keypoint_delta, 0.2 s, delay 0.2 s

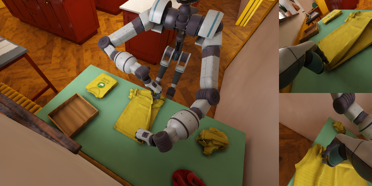R 147 901 611, 0 100 -1, 86 -1 -52, 0, tips 20 45 154, 31 63 155, 6 62 153. L 48 929 267, 0 100 0, 87 0 -49, 0, tips 21 -46 154, 30 -65 155, 6 -63 154. Base. Camera 974, 2 82 58, 100 -2 0

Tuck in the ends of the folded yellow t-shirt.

R490526505t502518494i499489496m500499499 L496507503t502483494i499511496m500503499
